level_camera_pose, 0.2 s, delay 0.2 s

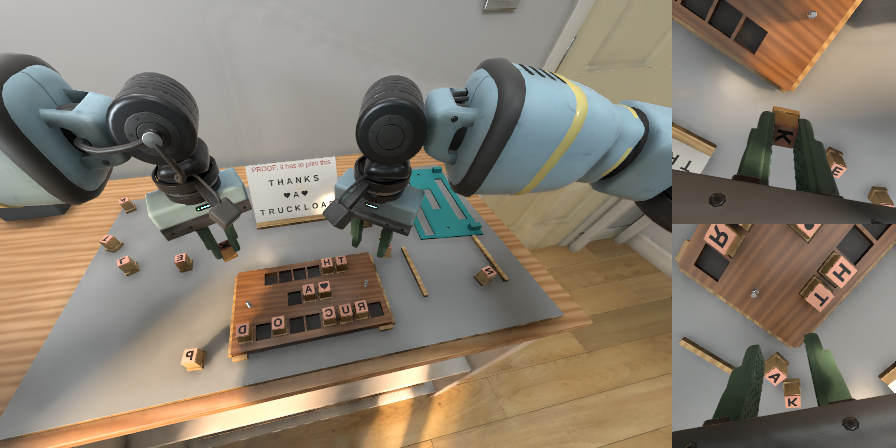R 56 321 254, -1 100 0, -89 -1 46, 34. L -180 316 244, -1 100 0, -84 -1 -55, 17. Base. Head 0 47. Camera 1225, 0 73 68, 100 0 0
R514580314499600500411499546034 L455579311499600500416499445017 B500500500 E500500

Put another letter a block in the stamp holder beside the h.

R524583321499600500400499500034 L475579298499600499467499406000
